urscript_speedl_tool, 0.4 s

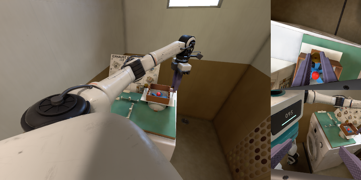R 289 95 -72, -58 58 56, 65 -8 76, 128. L 245 366 539, 0 100 -1, 10 -1 -99, 23. Base. Head 63 36. Camera 537, 0 58 81, 100 0 0

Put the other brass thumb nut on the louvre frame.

speedl(in_tool([0.000, 0.000, 0.000, 0.00, 0.00, 0.00]), a=5) # right
rq_move(0) # right
speedl(in_tool([-0.001, 0.002, 0.027, 0.00, 0.00, 0.00]), a=5) # left
rq_move(255) # left
set_base([0.000, 0.000, 0.000])
set_head([0.00, 0.00])
